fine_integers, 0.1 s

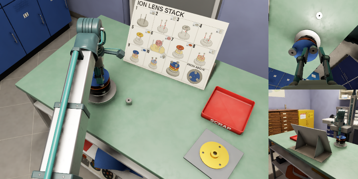R 705 351 148, 0 0 -100, -83 -56 0, 34. Camera 273 -124 845, 50 36 -78, 55 -83 -3
70541,35052,14816,27692,-14766,16,3359

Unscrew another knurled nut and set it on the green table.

70543,35062,14188,27726,-14759,20,3357
